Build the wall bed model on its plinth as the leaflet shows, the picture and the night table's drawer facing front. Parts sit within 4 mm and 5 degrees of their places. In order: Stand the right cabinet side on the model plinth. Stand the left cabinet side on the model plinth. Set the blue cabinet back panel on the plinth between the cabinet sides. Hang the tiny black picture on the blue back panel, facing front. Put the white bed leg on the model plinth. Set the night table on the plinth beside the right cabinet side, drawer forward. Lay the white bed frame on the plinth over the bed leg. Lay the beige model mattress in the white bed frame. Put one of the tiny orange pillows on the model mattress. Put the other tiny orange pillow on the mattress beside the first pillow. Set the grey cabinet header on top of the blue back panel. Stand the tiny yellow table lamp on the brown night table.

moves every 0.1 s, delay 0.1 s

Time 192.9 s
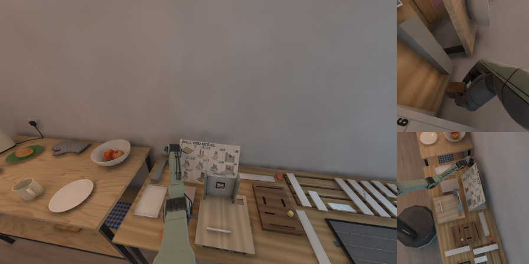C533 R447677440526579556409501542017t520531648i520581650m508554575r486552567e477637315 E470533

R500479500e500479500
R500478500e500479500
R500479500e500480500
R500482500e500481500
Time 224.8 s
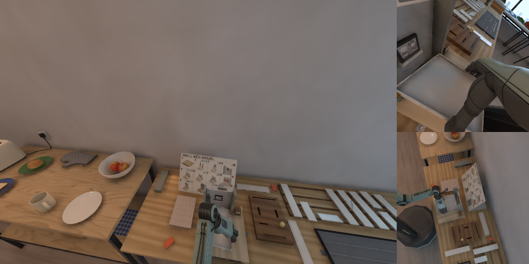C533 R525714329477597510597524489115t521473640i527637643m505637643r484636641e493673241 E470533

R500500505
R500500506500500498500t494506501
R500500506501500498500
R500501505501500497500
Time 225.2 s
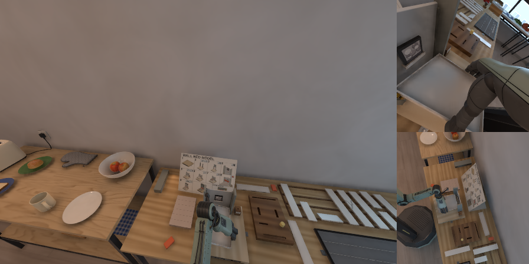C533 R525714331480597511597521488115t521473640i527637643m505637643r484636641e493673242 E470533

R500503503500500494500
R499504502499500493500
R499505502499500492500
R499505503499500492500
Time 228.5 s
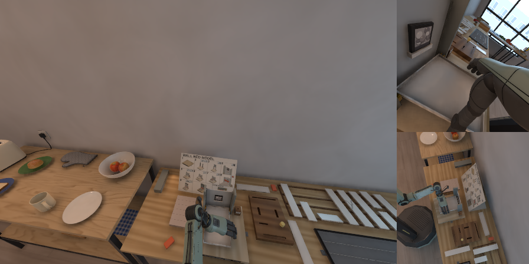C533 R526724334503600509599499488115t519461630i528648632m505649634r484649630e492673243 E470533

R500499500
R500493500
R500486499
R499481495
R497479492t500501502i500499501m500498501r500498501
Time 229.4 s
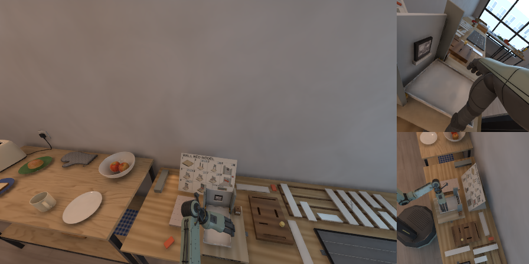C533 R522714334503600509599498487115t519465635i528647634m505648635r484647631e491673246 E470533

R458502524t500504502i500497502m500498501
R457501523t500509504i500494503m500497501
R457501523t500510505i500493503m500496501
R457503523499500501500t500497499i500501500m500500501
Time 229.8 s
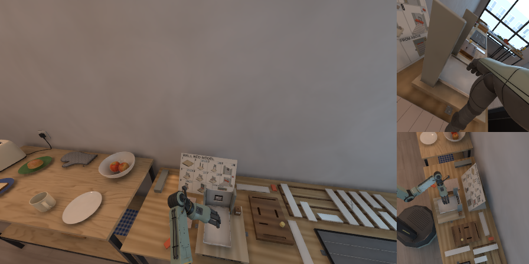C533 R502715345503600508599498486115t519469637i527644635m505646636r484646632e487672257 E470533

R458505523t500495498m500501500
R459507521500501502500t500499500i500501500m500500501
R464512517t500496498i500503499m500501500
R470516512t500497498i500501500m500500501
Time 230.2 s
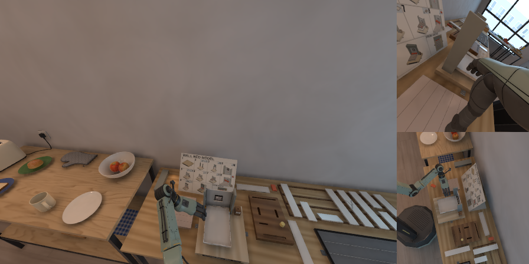C533 R485716354503600507599498485115t519469637i527644636m505645636r484646632e480667270 E470533

R478517507500500501500
R485515504
R493509502
hold
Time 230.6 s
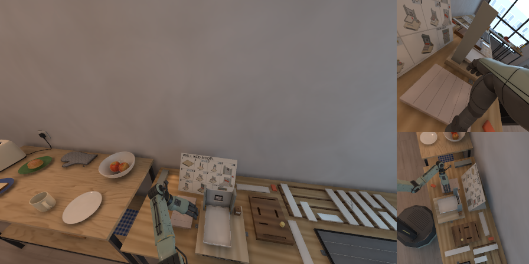C533 R472724358502600507599499484115t519468636i527645636m505645637r484646632e475664276 E470533

hold
R501500499
hold
hold
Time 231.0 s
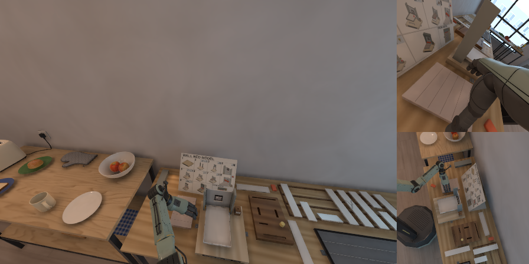C533 R472725359501600507599500485115t519468636i527645636m505645637r484646632e475664276 E470533

R500511500
R500521500
R500523500500501500500
R499519500
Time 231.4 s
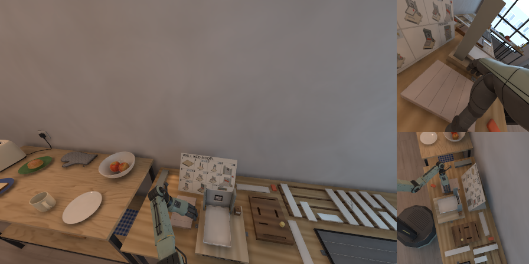C533 R472729359501600507599500485115t519468636i527645636m505645637r484646632e475664277 E470533

R500511500
hold
R500500499
R500500499t501502501i500499501m500498501r500499501
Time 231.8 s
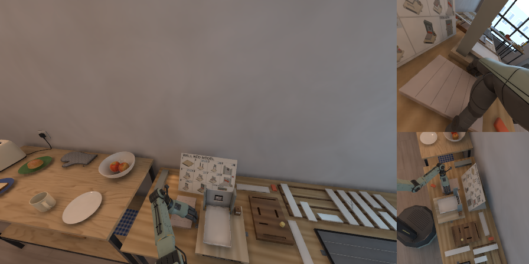C533 R472735359501600507599500484115t519468636i527645636m505645637r484646632e474664278 E470533

Rt501506503i500495504m500494504r500495504
Rt501509505i500492506m500491506r500492506
Rt500511507i500489508m500489508r500490508
Ri500490507m500496503r500490507
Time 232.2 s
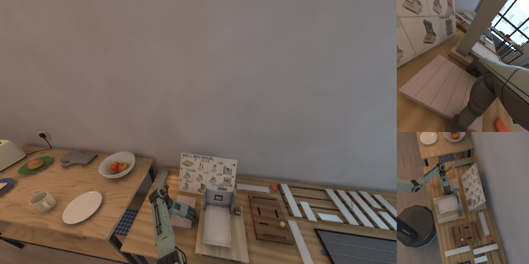C533 R472735359501600507599500484115t519471638i527642638m505641640r484643635e474664278 E470533

Rt500501502i500495503m500499501r500495503
Rt500495497i500498500m500499500r500498501
Rt500502499i500496500m500496500r500498501
Rt500511503i500493502m500495501
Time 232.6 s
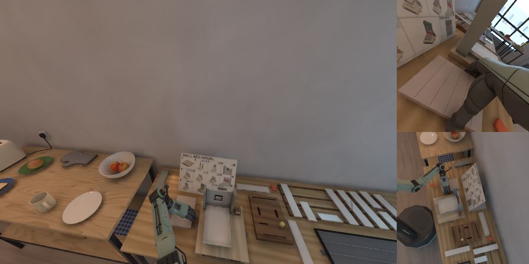C533 R472735359501600507599500484115t520475642i527635644m505636644r484634641e474664278 E470533

Rt500514504i500493502m500495501r500496501
Rt500516504i500491504m500493503r500496501
Rt500516504i500490504m500492503
R500499500t499514504i500489505
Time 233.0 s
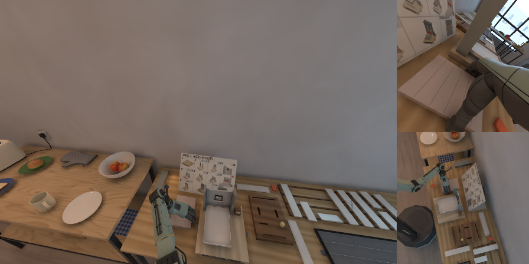C533 R472735359501600507599500484115t520477642i527633644m505634644r484633642e474664278 E470533

R500496500t498513504
R500491500t497514503
R500488500
R500486500
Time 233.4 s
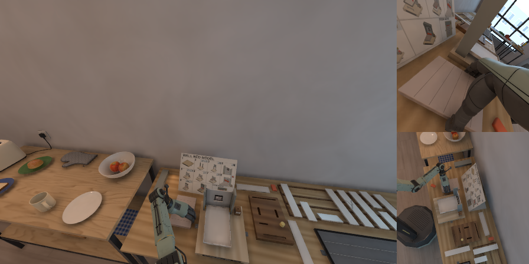C533 R472733359501600507599500484115t521478642i527634645m505633646r484633642e474664277 E470533

R500485500
R500487500
R500493500499500500500
R500497500t496513504r500495502
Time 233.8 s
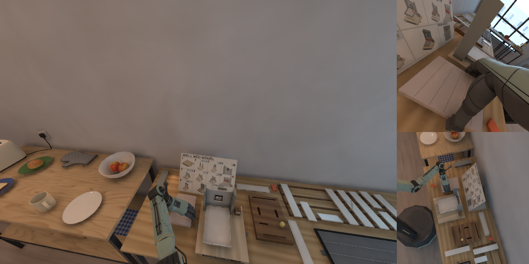C533 R472727359501600507599500484115t521478642i527634645m505634646r484634641e475664277 E470533

R500499500
hold
R499499498501500500500t497515504i500491503
R496492488506499499500
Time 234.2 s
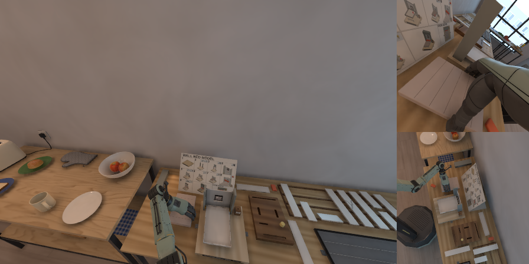C533 R472726358501600506599500484115t519477642i527633645m505633646r484633642e475664277 E470533

R493484476511498498500
R491479467514497497500
R490477463516497497500
R492476460516497497500
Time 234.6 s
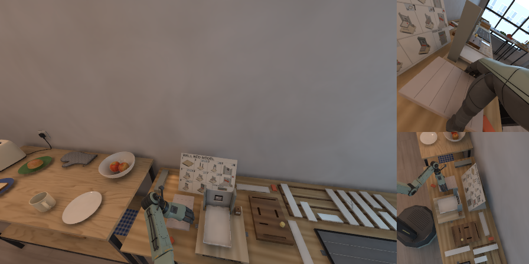C533 R469720350503598521599499487115t519477642i527633645m505633646r484633642e478669263 E470533

R497476458515496496500t499515504r500494502
R512480461510497497500
R529485466504498498500
R542492475496498499500
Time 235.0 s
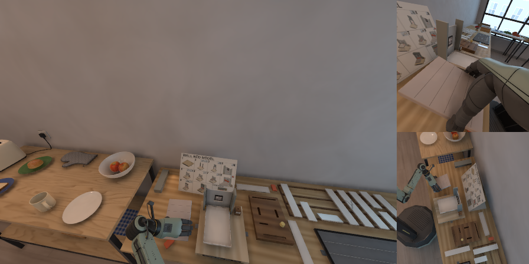C533 R469710333506591541600497491115t519477642i527633645m505633646r484633642e488673242 E470533

R548499485491499500500
R550503493488500500500
R550505496487501499500
R549505498487501500500
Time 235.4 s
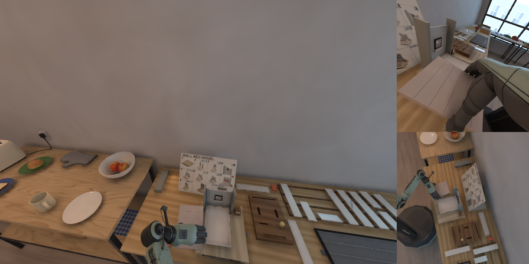C533 R489709325505595531600496494115t519477642i527633645m505633646r484633642e495673231 E470533

R549504499488502500500t498516504i500492503
R550502502490503500500
R550500506493504501500
R542502512497505501500
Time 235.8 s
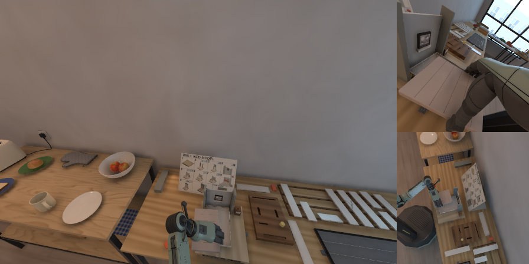C533 R508711324504599514600497493115t520477642i527634645m505633646r484633642e493673232 E470533

R530505519501504500500
R517509522501503499500
R507511520
R502509513i500492502m501493501r501493502
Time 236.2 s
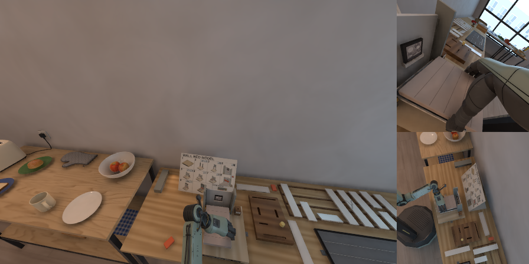C533 R524712329502599510599499487115t520478642i527634645m505633646r484633642e492673240 E470533

R501503505501500500500
hold
R500499500
hold
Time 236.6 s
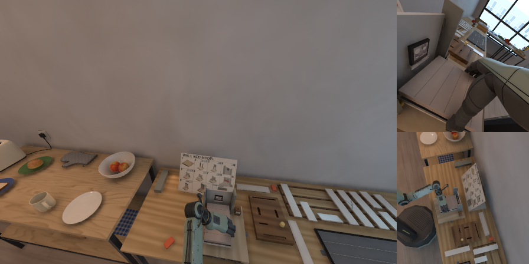C533 R526715334503599511599499486115t520478642i527634644m505634646r484633642e492673243 E470533

R500502501
R500504501
R500505500
R500505500500499500500
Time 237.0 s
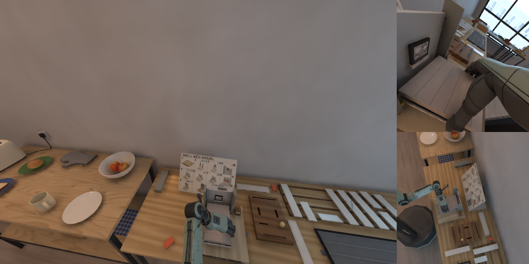C533 R526716334503599511599498486115t520478642i527634644m505634646r484633642e492673243 E470533

R500505500499499501500
R500505500
R500505500
R500505500
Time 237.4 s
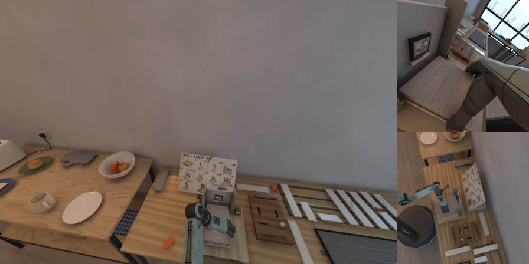C533 R526718334502599510599499487115t520478642i527634644m505634646r484633642e492673243 E470533

R499505499
hold
hold
hold
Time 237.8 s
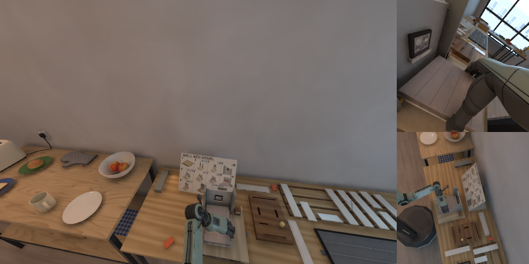C533 R526720334503599510599499487115t520478642i527634644m506634645r484633642e492673243 E470533

hold
R500501500
Rt496516504i499493503r500492503
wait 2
Rt497516504r501490503
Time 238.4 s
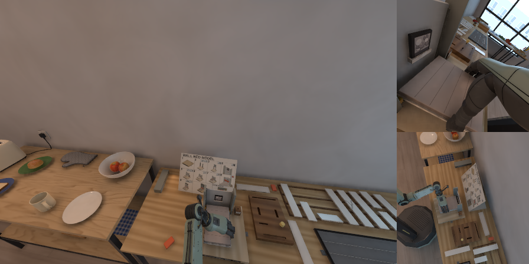C533 R526720334503599510599498487115t519478642i527634644m506634645r484634642e492673243 E470533

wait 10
R499501500500500500500t500513504i500495502m500494502r500492502
Rt499504502i500498501m500498501r500497501
R500500500t499500500i500501500m500500499r500501500
Rt499500499i500501499m500501499
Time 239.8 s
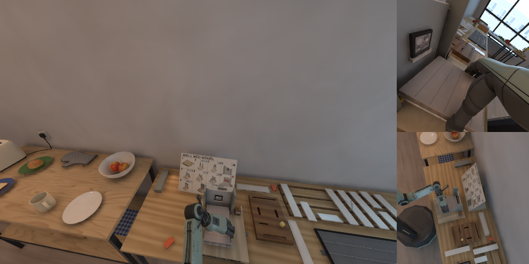C533 R525720334503599510599498487115t520477642i527635644m505634646r484634642e492673243 E470533

Rt499500499i500501499m500501499r500501499
Rt498499499i500501499m500501499r500501499
R500500500t501497498i500503498m500503498r500503497
Rt500493495i500507494m500507494r500508494
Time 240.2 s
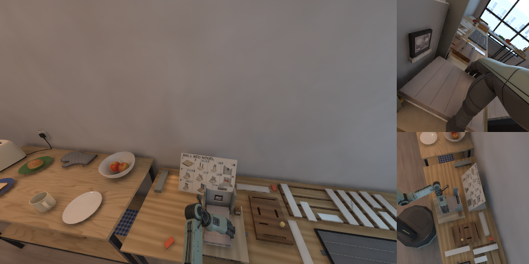C533 R525720334503599510599498487115t518476641i527636643m506636644r484636641e492673243 E470533

Rt500491495i500509493m500509493r500507493
Rt499494496i500506494r500508493
Rt500497499
Rr500503498
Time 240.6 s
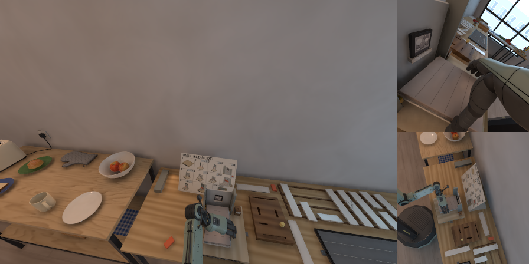C533 R525720334503599510599498487115t519467636i527644636m505645637r484643634e492673243 E470533

R500499500t501500500
R500493500
R500487499i500500501
R499485497
